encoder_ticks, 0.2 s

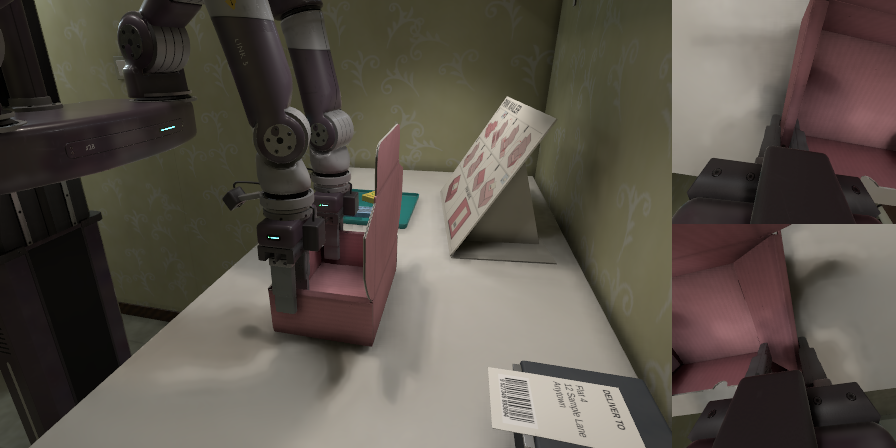R joints -16 53 13 99 -1 16 17, 438 -85 57, -1 -1 -100, 0 -100 1, 40. L joints -11 47 32 87 -5 15 16, 435 123 30, 0 2 -100, 1 -100 -2, 14. Torso joints 820. Base. Camera 647 -552 365, -27 89 -37, 96 28 -3
1870,2652,2191,3172,2032,2230,2239,40,1927,2585,2408,3035,1995,2215,2228,14,820,0,0,2048

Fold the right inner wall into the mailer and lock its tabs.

1870,2658,2192,3168,2033,2228,2237,40,1925,2587,2409,3032,1981,2217,2244,9,820,0,0,2048
